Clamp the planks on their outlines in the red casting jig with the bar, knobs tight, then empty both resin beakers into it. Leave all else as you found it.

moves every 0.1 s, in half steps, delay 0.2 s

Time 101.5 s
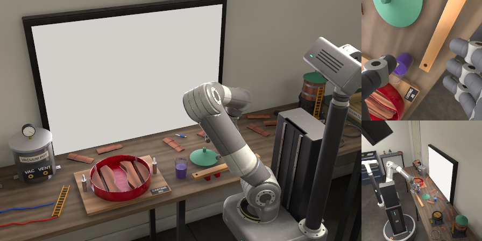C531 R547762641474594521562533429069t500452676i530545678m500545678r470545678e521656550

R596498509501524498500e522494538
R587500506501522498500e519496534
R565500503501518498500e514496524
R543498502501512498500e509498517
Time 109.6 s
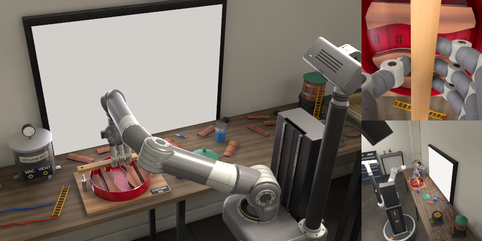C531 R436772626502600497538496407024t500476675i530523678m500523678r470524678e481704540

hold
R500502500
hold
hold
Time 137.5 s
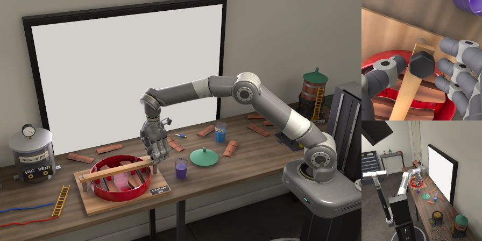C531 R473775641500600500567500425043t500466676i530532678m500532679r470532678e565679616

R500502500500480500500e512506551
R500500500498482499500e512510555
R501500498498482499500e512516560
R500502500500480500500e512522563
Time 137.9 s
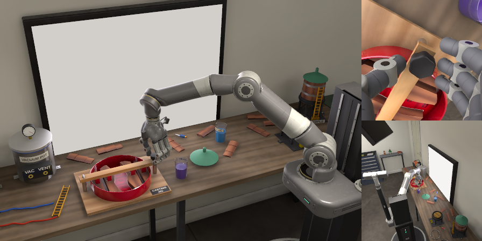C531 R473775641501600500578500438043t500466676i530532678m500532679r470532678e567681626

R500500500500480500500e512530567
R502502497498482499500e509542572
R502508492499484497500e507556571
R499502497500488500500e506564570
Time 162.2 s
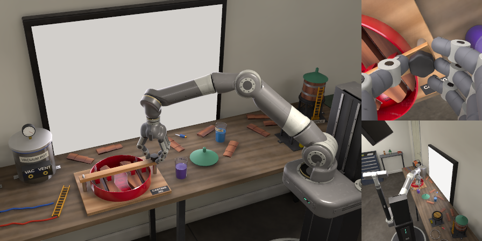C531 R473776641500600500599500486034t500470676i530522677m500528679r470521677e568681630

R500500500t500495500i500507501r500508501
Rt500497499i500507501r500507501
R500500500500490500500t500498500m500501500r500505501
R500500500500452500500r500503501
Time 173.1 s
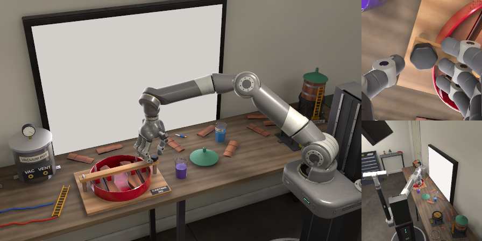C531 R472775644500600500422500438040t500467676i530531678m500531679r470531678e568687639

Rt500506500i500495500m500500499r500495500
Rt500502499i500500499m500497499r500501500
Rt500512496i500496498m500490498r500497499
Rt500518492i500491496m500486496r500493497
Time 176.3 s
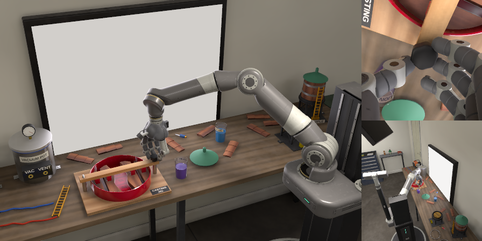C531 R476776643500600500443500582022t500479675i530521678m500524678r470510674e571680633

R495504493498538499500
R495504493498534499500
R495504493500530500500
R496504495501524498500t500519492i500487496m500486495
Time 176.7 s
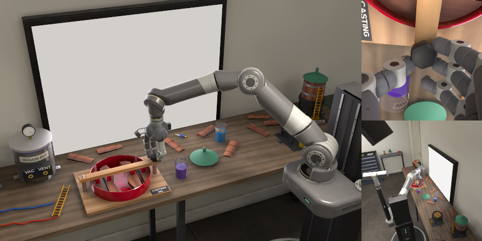C531 R476776642500600500463500593021t500479675i530522678m500523678r470510674e571679631

R497502498501516498500
hold
Rt500518493m500488496
hold
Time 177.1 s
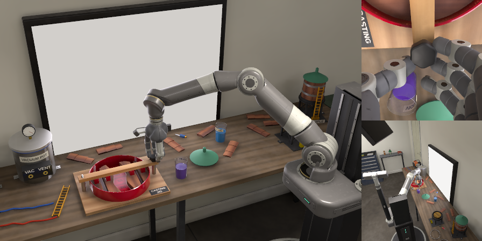C531 R476776641500600500471500596019t500480675i530522678m500522678r470510674e570679630

Rt500517493r500501500
hold
hold
hold
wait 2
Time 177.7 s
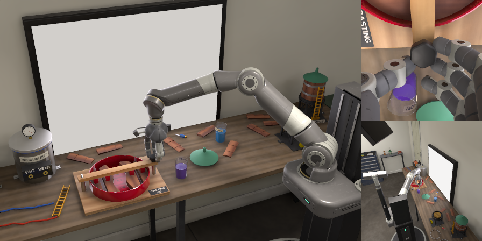C531 R476776641500600500471500596020t500479675i530522678m500522678r470511674e570679630

hold
Rt500509497i500493498m500494498
R499502502500502500500t500501500i500499500m500499500
R499500502500498500500t500498500i500501500m500502500r500502500
Rt500497500i500503500m500503500r500503500
R500500500t500497500i500504500m500504500r500505501
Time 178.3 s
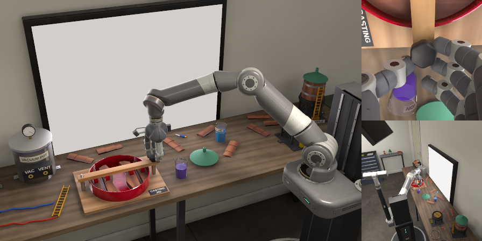C531 R476776641499600500470500595022t500478675i530524678m500523678r470511674e570679630

Rt500492500i500508500m500508500r500512502
R498500499500500500500t500487500i500510500m500508500r500517503
R500500500t500487501i500507500r500516503
Rt500493501i500503500r500511502
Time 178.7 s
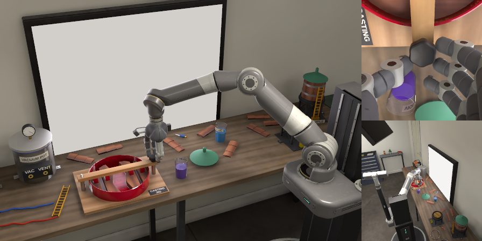C531 R476776641499600500470500595032t500473675i530529678m500529678r470518675e570679630

Rr500506501
R500498500
R500488500
R500476500e503496502
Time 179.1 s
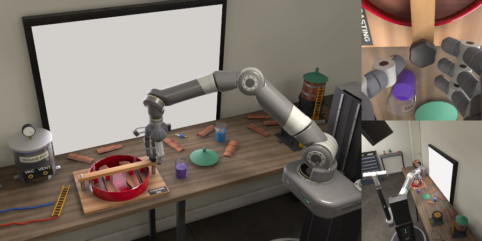C531 R476776641499600500470500595046t500464676i530534678m500533678r470532678e570679630

R502458501501500498500e507492500
R504444505503500499500
R510444510509498501500
R517452522515498502500t500496500i500503500m500504500r500505501
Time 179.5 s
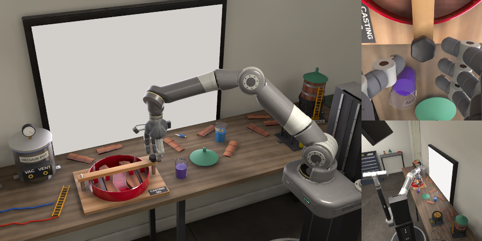C531 R476767642500600501470499595046t500464676i530534678m500533678r470533678e572676630

R527470534523498504500t500488500i500512500m500512500r500513501
R534486545531496506500m500512500
R540498551535496507500r500509500
R544502556537496508500
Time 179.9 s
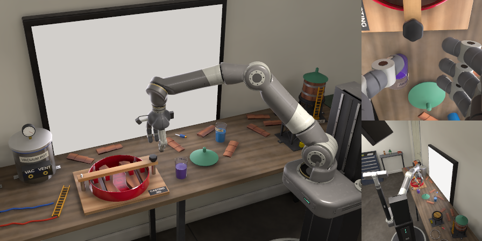C531 R481760648497599515469485594057t500459676i530540679m500539678r470540679e579668625

R547504562535496511500
R550504569534494513500e551460483
R556504574529494514500e552466491
R560506581522494513500e551470495
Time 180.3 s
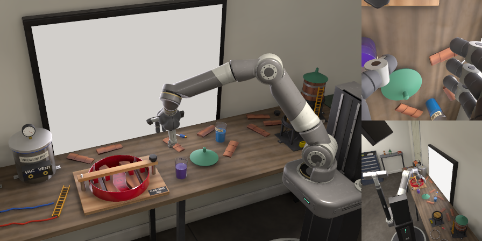C531 R490760662489591540468459585069t500453676i530546678m500545678r470546678e589658620

R562506584513492510500
R562504589503492506500
R562504592493492505500
R562504589484492507500
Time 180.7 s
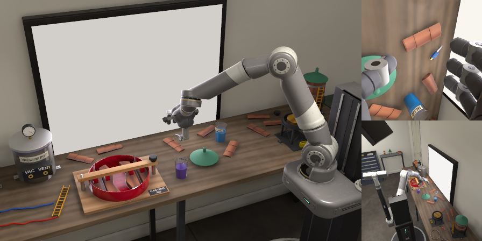C531 R503762680479583551467445577069t500453676i530546678m500545678r470546678e600653621

R557502581482490508500e544494535
R552500574479490509500e536498534
R538500559482492508500e529504538
R528502544485494505500
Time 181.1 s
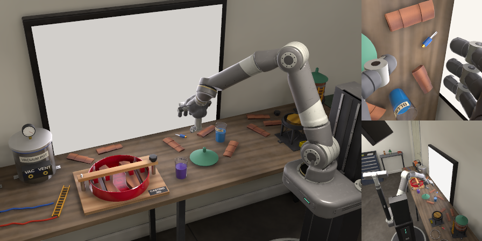C531 R516762698471587540464452580069t500452676i530546678m500545678r470546678e610651629

R515502522491496504500
R505498507
R500500500
hold
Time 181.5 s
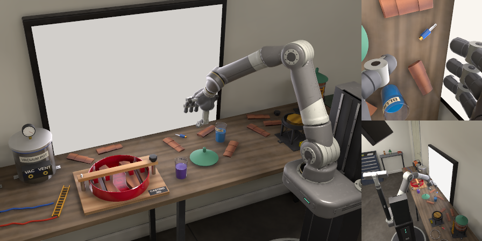C531 R521762706466589530463458583069t500452676i530546678m500545678r470546678e614652634

hold
hold
B497500498
B487500490
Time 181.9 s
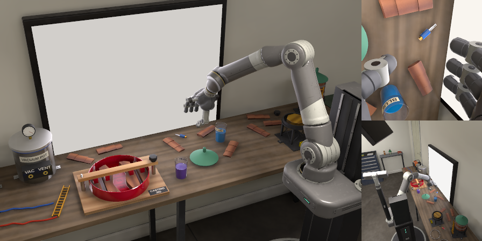C531 R521763706466589531463458583069t500452676i530546678m500545678r470546678e614652634

B473501479
R507498504 B464501472
B467501475
B481500484
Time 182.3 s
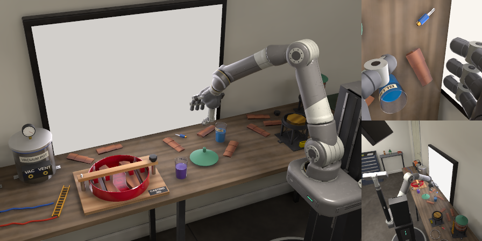C531 R536763716468589532467458584069t500452676i530546678m500545678r470546678e625652640

R494500494 B494500490
R493502496 B498500486
B495500474
R506498506 B491501458
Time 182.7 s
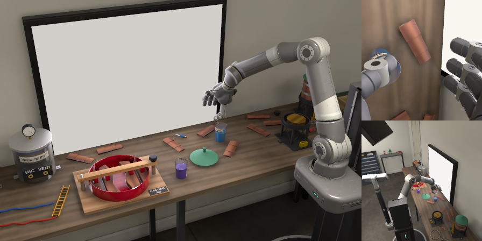C531 R545763723469589534471458586069t500452676i530546678m500545678r470546678e631652643

B489501446
R502500501 B488501437
B486501432
R502500501 B485501428
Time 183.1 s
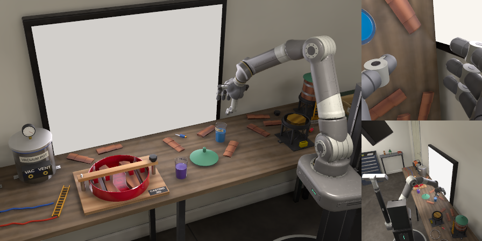C531 R574763745476589539487458590069t500452676i530546678m500545678r470546678e642652650

B486501428
B487501431
B488501439
R501500498 B489501448
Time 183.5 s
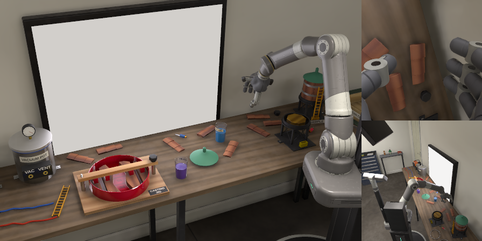C531 R611763764485589543507458590069t500452676i530546678m500545678r470546678e657652656

B491501460
R498500499 B494501474
R497500498 B498500488
R494500499
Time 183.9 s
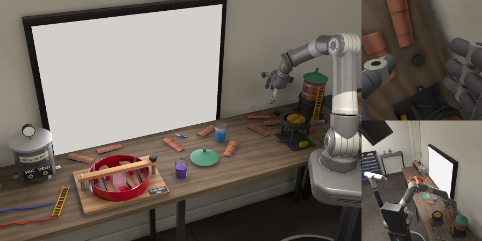C531 R631763769489589544516458589069t500452676i530546678m500545678r470546678e667652658

hold
hold
hold
hold
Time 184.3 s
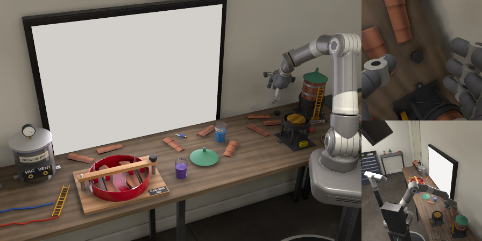C531 R631763769490589544517458589069t500452676i530546678m500545678r470546678e667652658

R504510505494500499500t500503500i500497500m500497500r500497500
R509524512488500497500t500511500i500489500m500489500r500489500
R516540523482498494500t500503500i500498500m500498500r500498500
R521552528476498493500t500503500i500497500m500498500r500497500
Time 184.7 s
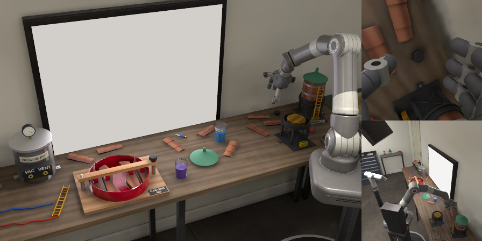C531 R632765771490591540516462591065t500455676i530543678m500543678r470543679e667654661

R522562534470498492500t500501499i500499499m500499499r500499499
R525568537468498491500t500507499i500495499m500495499r500495499
R527570537468496491500t500504500i500496500m500497500r500496500
R525566533472498493500t500504500i500496500m500496500r500495500
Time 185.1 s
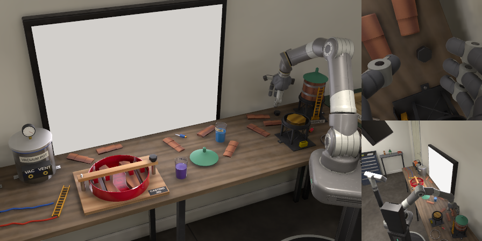C531 R637778777496598519513481597056t500459676i530539678m500539678r470539678e667667679

R518560524478498494500t500504499m500498500r500498500
R512556516484498495500t500501500i500498500m500497500r500498500
R507546508492500498500t500504500i500498500m500499500r500498500
R502536504t500500501i500499500m500499500r500499500
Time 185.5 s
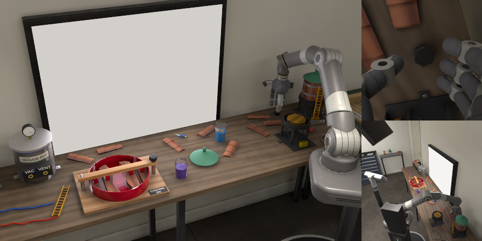C531 R642792782500600501510499599049t500464675i530535678m500536678r470535678e665685694

R500524500e507512508
R500516500
R502508501500500500500t500499500
R500502500
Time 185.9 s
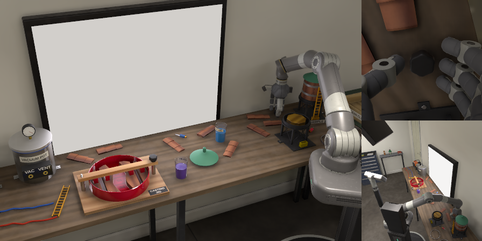C531 R642799783500600500511500599048t500464676i530535678m500535678r470534678e666689696

hold
Rt500505500i500496500m500497500r500496500
Ri500490500m500489500r500490500
Rt500505500i500490500
Rt500506500i500495500m500496500r500495500
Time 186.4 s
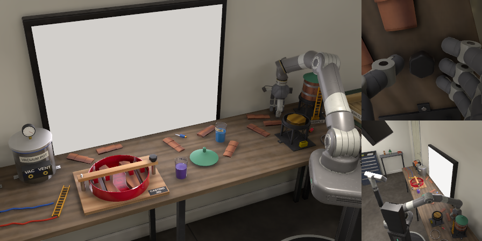C531 R642799783500600500510500599042t500466676i530531678m500532678r470531678e666689696

Rt500506500i500497500m500497500r500497500
Rt500503499m500499500r500499500
Rt500505498i500497499m500495499r500497499
Rt500509497i500496499m500492498r500496499
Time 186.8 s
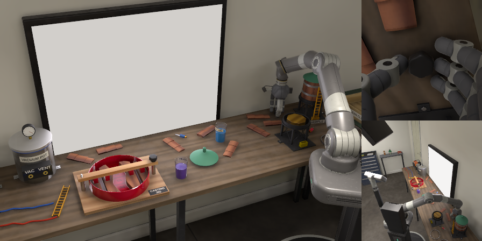C531 R642799783500600500510500599034t500470676i530525678m500528678r470525678e666689696

Ri500496499r500496499
Rt500510497i500495499m500490497r500495499
Rm500489497
hold
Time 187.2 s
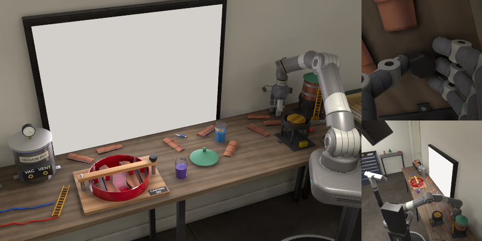C531 R642799783500600500510500599032t500472675i530522677m500528678r470522677e666689696

Rm500488497r500498500
R500498500t500508498
R500490500
R500480500t500507498
R498462499m500490498r500501500
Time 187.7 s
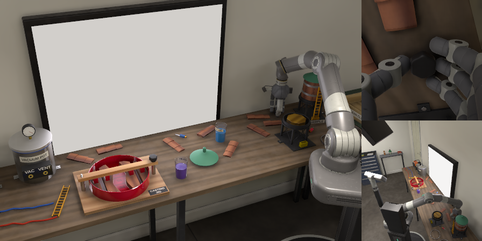C531 R642798783500600500510500599032t500473675i530519677m500528678r470518677e666688696

R498448496t500506499m500491498
R490436494502498501500t500505499i500501500
R479430488505494503500m500489497r500501500
R458432476511490504500t500504499m500490497
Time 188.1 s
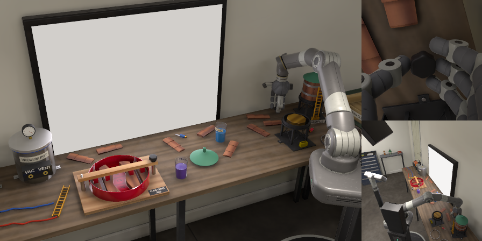C531 R641787782500600501510499600032t500473675i530519676m500529679r470519677e665683693

R441440466515486506500m500489497
R425450459517484507500
R416458454520482509500e499442442
R412460452523480509500t500505499
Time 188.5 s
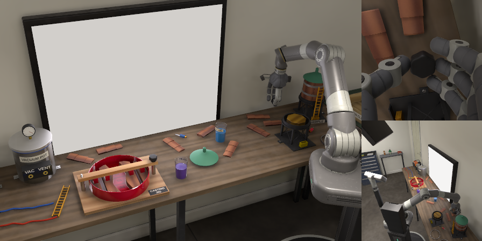C531 R631775777496599510502490600032t500472676i530519677m500528678r470519677e664670682

R412458452523480509500
R411460451524480507500
R412462452522482506500
R419464456520482505500
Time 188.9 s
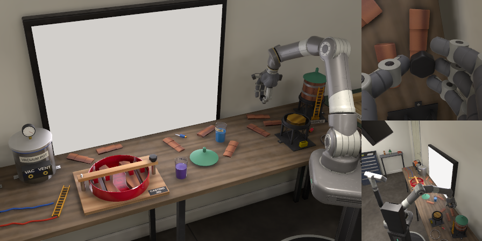C531 R609765766486595527486471595032t500472676i530520677m500527678r470519677e662659668

R428468461520484505500
R444476470516488505500
R464482479511492502500i500500501m500491498
R483492490
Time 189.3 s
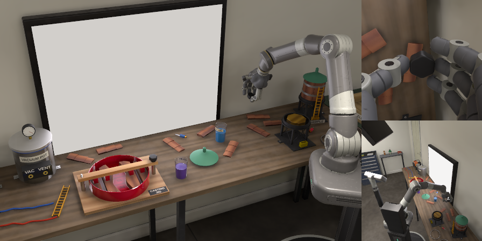C531 R594759758480590538478458588032t500472676i530520677m500527678r470519677e658653658

Rt500505499
Rm500492498r500501501
Rt500504499i500501500m500493498
Rt500503499
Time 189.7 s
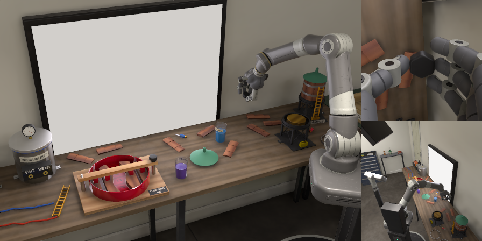C531 R591757756479589541476455586032t500471676i530520677m500527679r470519677e657652656

Rr500501500 B500500508
Ri500501500m500494498 B500500521
R497498498 B500500537
Rt500504499m500493498 B500500549
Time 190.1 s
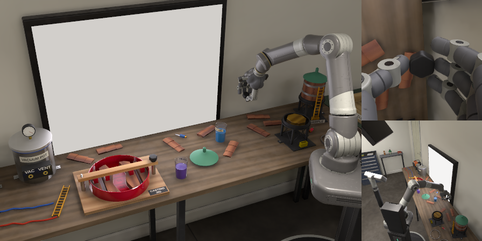C531 R589757755478589540474455586033t500471676i530521678m500527679r470520678e656652656

R497500498t500506499i500499500m500492498r500499500 B500500560
B500500567
B500500571
Rt500506498 B500500571
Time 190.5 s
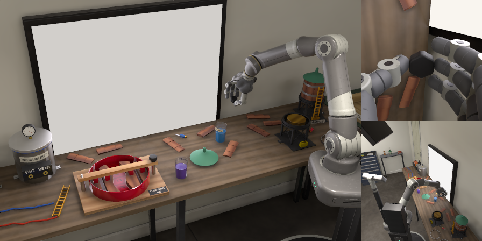C531 R563757735471589535459455579032t500471676i530521678m500527678r470520677e648652651

R501498498t500505499m500493499 B500500568
Rt500503499i500501500r500501500 B500500561
Rm500494498 B500500552
R501500503t500502499i500502500m500494498r500502500 B500500540
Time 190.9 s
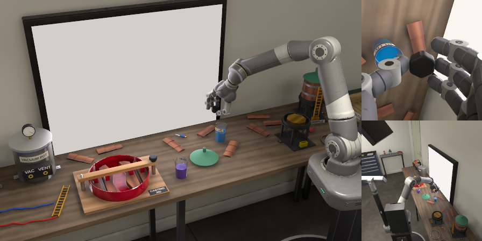C531 R539757707464589529443455569033t500471676i530520678m500527679r470520677e641652642

B500500526
R501500503t500504499m500493498 B500500512
R502500504t500507498i500499500m500492498r500499500 B506500507
Rt500509497i500497499m500491497r500497499 B516500512
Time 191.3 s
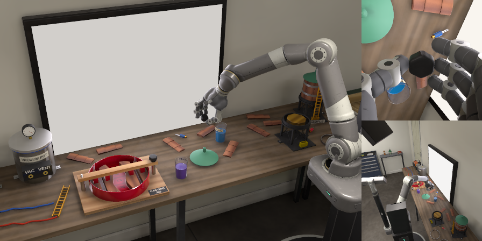C531 R531757695462589526438455564033t500470676i530522678m500527678r470522677e638652639

Rt500510497 B528501523
R494502494t500509498 B539501534
Rt500508498 B549502541
Rt500507498m500489497 B556502548
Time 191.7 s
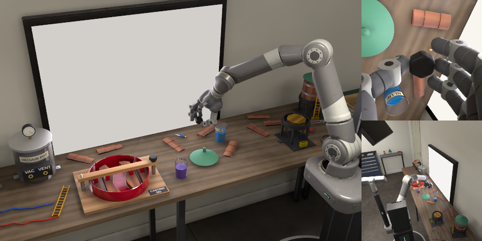C531 R519757684460589523434455561032t500472676i530520677m500527678r470519677e626652632

R498500496t500506498m500491498 B561503552
Rt500505499 B563503554
B563503554
Rm500490498r500500501 B560503551
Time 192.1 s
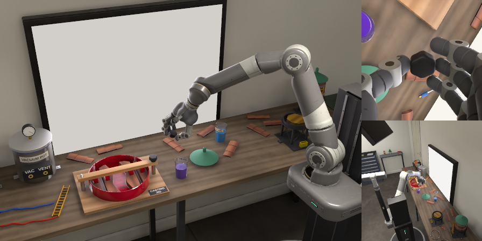C531 R482757644457589516425455548032t500472676i530519677m500528679r470519677e598652613

Rt500504499i500501501 B556503548
Rm500492498r500501501 B548502541
Rt500504499 B539502532
Rt500503499i500501500m500493498r500501500 B528501523
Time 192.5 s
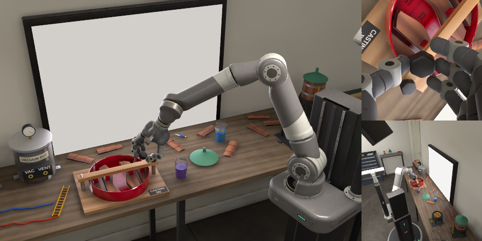C531 R458757609456589511419455538032t500472676i530520677m500528679r470519677e576652592

Rt500502499i500501500m500494498r500502500 B516501513
R501498505499500502500i500502500 B507501503
R503498506i500501500 B509501495
Rt500505499i500499500m500493498r500499500 B520500487
